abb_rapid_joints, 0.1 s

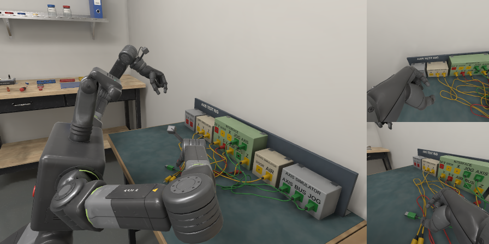R joints 134 45 -109 121 108 -28 45, 447 6 56, -28 51 -81, 81 58 10, 14, tips 15 27 124, 15 67 125, 6 44 74, -10 40 66, -21 39 59. L joints 150 70 -77 108 97 -99 77, 447 309 273, 21 -43 -88, -89 -45 0, 14, tips 15 -26 125, 15 -67 125, 6 -43 74, -10 -40 66, -21 -39 60. Torso joints 118. Base. Camera 167 -760 531, 32 88 -35, 94 -34 2
T_ROB_R: MoveAbsJ [134.0,45.1,-109.2,120.6,107.6,-27.8,45.4], vmax, fine, tool0;
T_ROB_R: g_MoveTo 13.7;
T_ROB_R: Set_thumb [15.0,26.6,124.1];
T_ROB_R: Set_index [15.3,66.9,125.5];
T_ROB_R: Set_middle [6.4,43.8,74.1];
T_ROB_R: Set_ring [-9.7,40.1,65.7];
T_ROB_R: Set_little [-21.4,39.2,59.2];
T_ROB_L: MoveAbsJ [150.0,69.9,-76.6,107.8,96.9,-99.4,77.0], vmax, fine, tool0;
T_ROB_L: g_MoveTo 13.8;
T_ROB_L: Set_thumb [14.9,-26.3,124.6];
T_ROB_L: Set_index [15.3,-66.8,125.3];
T_ROB_L: Set_middle [6.3,-43.4,74.1];
T_ROB_L: Set_ring [-9.7,-40.0,65.9];
T_ROB_L: Set_little [-21.1,-39.2,59.9];
Set_torso [117.7];
Set_base [0.0,0.0,0.0];

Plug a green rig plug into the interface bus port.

T_ROB_R: MoveAbsJ [134.7,43.5,-110.3,121.7,105.1,-26.2,48.9], vmax, fine, tool0;
T_ROB_R: Set_thumb [15.4,26.3,124.0];
T_ROB_R: Set_index [15.2,66.8,125.5];
T_ROB_R: Set_middle [6.3,43.9,74.3];
T_ROB_R: Set_ring [-9.7,40.2,65.9];
T_ROB_R: Set_little [-20.7,39.0,58.8];
T_ROB_L: Set_thumb [15.4,-26.0,124.5];
T_ROB_L: Set_index [15.0,-67.4,125.3];
T_ROB_L: Set_middle [6.2,-43.4,74.2];
T_ROB_L: Set_little [-21.3,-39.7,59.3];
